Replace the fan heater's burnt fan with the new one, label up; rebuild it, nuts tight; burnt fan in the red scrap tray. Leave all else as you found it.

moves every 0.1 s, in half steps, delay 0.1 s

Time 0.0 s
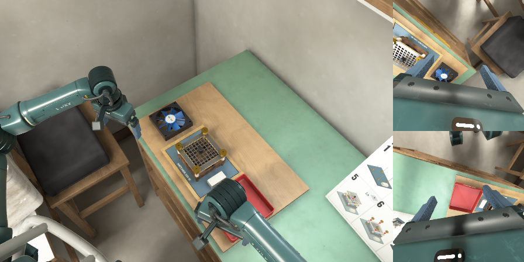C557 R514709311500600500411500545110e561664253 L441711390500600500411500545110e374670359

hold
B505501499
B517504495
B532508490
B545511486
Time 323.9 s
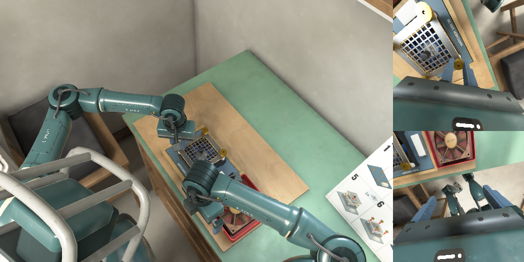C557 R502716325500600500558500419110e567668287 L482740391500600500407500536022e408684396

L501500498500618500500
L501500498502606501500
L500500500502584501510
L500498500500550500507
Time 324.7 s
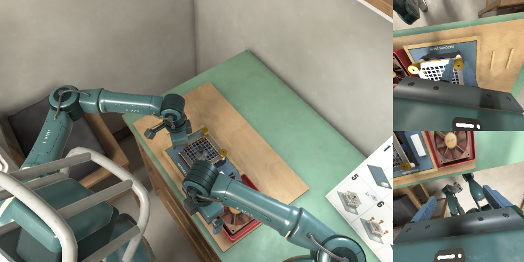C557 R502716324500600500558500419110e567668287 L483740391500600500476500597029e408685396

L500500500500494500500
L500502500500468500500e503492499
L500502500500434500500
L500500500500404500500
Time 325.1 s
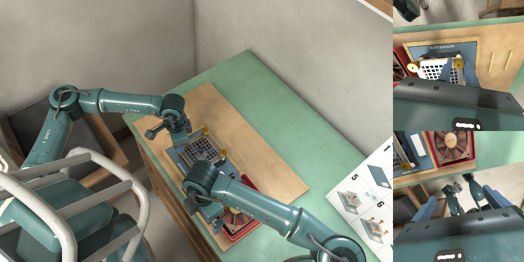C557 R502716324500600500558500419110e567669287 L483740391500600500453500588029e408684396

L500500500500388500500
L500500500498382499500
L500500500498378499500
L500500500498378499500
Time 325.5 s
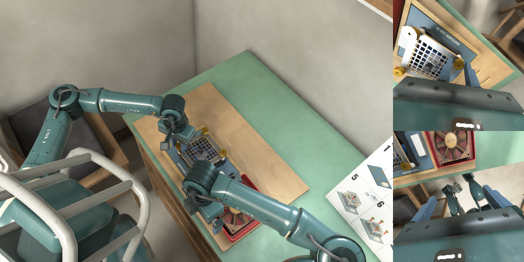C557 R502716325500600500558500419110e567669287 L483740391500600500402500522029e408684396

L500500500500378500500
L500500500500378500500
L500500500500378500500e503490499
L500500500498380499500
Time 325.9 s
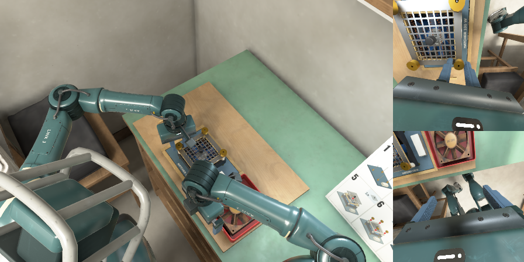C557 R502716324500600500558500419110e567669287 L483740391500600500416500446029e408683396

L500500500498380499500
L500500500500378500500
L500500500500378500500
L500500500500378500500
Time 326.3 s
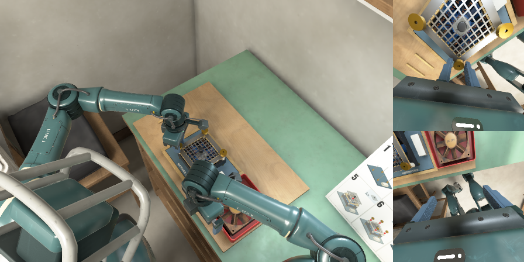C557 R502716324500600500558500419110e567669287 L483740391500600500500500400029e408683396

L500500500498378499500
L500500500500380500500
L500500500500380500500e503490499
L500500500500378500500
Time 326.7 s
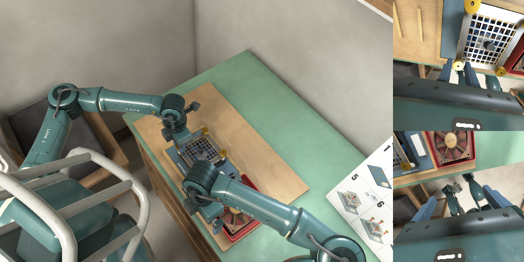C557 R502716325500600500558500419110e567668287 L483740391500600500578500438029e408682396

L500500500498378499500
L500500500498378499500
L500500500500380500500
L500500500500380500500
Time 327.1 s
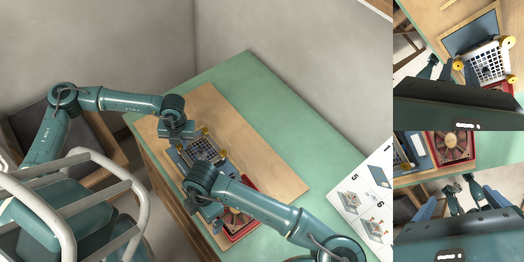C557 R502716324500600500558500419110e567668287 L483740391500600500599500512029e408681396

L500500500500382500500e498488499
L500500500498394499500
L500498500500416500489
L500500500500450500500
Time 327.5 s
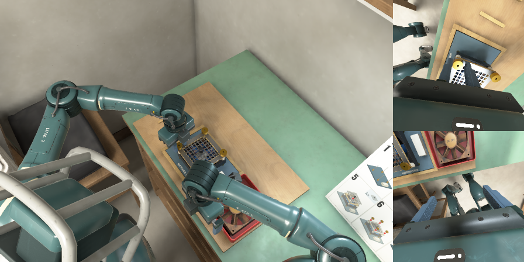C557 R502716324500600500558500419110e567668287 L483740391500600500560500580029e408680395

hold
hold
hold
hold
L500500500500534500500
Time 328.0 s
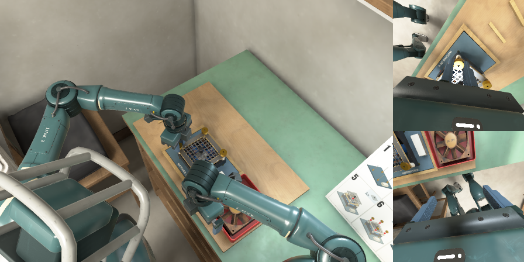C557 R502716324500600500558500419110e567668287 L482740391500600500548500588022e408680395

L500500500500570500500
L500500500500596500500
L500500500500612500500
L502500501500620500500
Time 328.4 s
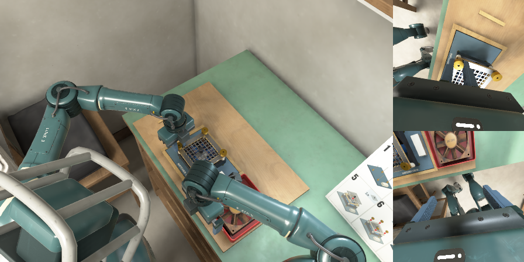C557 R502716324500600500558500419110e567668287 L482740391500600500586500551022e408681395

L502500501502622501500
L502500501502622501500
L502500501501622498500
L502500501501620498500
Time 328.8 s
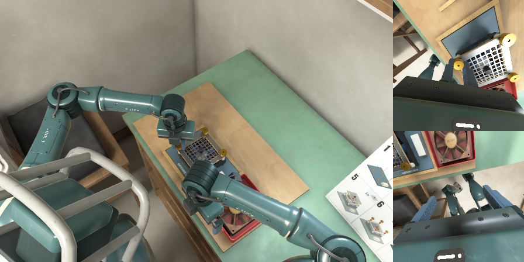C557 R502716324500600500558500419110e567668287 L482740391500600500589500454022e408682396

L502500501502620501500e503496499
L502500501502622501500
L502500501501622498500
L502500501501622498500
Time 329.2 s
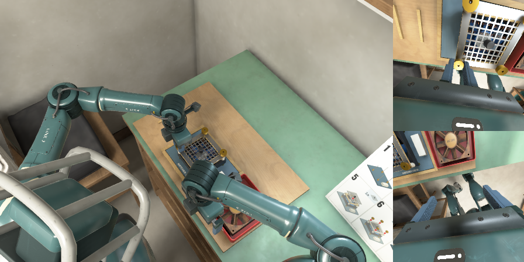C557 R502716324500600500558500419110e567668287 L482740391500600500530500405022e408683396

L502500501501622498500
L502500501502622501500
L502500501502622501500
L503500499501622498500
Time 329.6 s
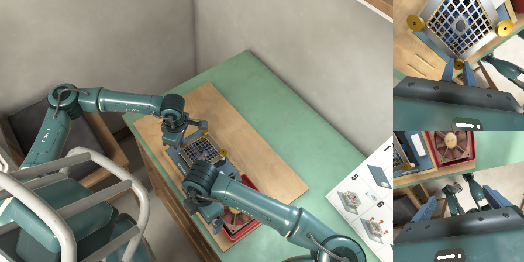C557 R502716324500600500558500419110e567668287 L482740391500600500435500424022e408684396

L503500499501622498500
L503500499500622500500e503496499
L501500498500622500500
L500500500501622498500
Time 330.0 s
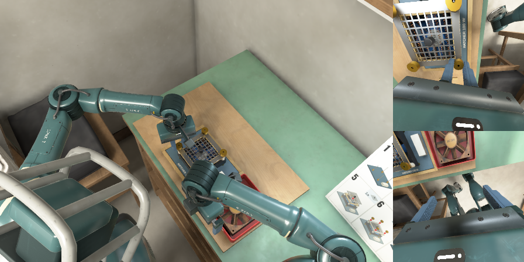C557 R502716324500600500558500419110e567669287 L482740391500600500400500503022e408684396

R500500500 L500500500503622499500
L500500500502622501500
L501500498502618501500
L500500500500604500500
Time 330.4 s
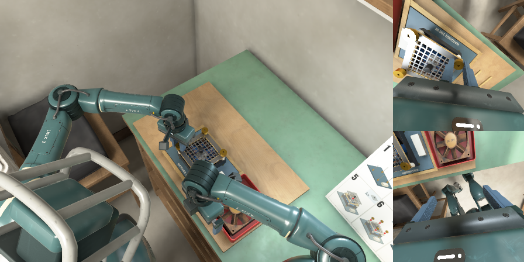C557 R502716324500600500558500419110e567669287 L482740391500600500440500580022e408685396

L500500500500584500510
L500500500500550500507
hold
L500500500
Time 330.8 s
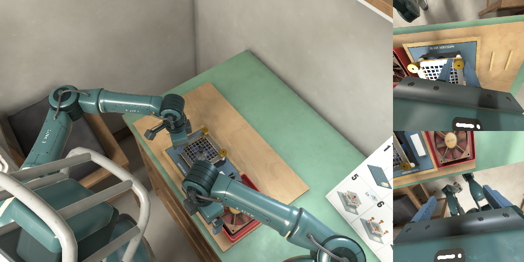C557 R502716324500600500558500419110e567669287 L483740391500600500476500597029e408685396

L500500500500494500500
L500500500500466500500
L500500500500434500500e503488499
L500500500500406500500
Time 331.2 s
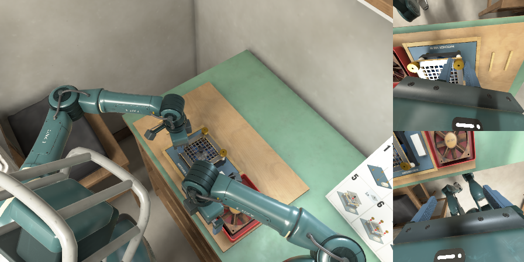C557 R502716324500600500558500419110e567668287 L482740391500600500460500592029e408684396

L500498500500388500500
L500500500498380499500
L500500500498378499500
L500500500498378499500
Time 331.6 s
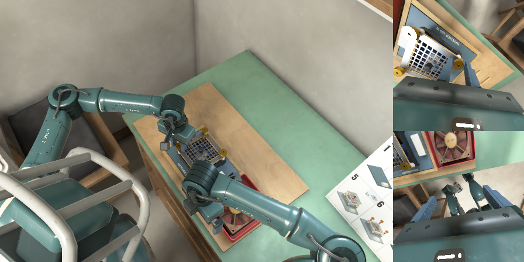C557 R502716324500600500558500419110e567668287 L483740391500600500406500533029e408684396

L500500500500378500500
L500500500500380500500
L500500500498380499500
L500500500498378499500
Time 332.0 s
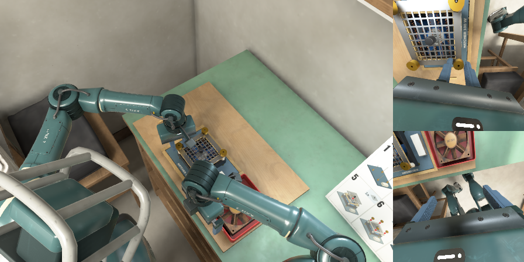C557 R502716324500600500558500419110e567668287 L483740391500600500422500438029e408684396

L500500500498378499500e503492499
L500500500500378500500
L500500500500378500500
L500500500500378500500
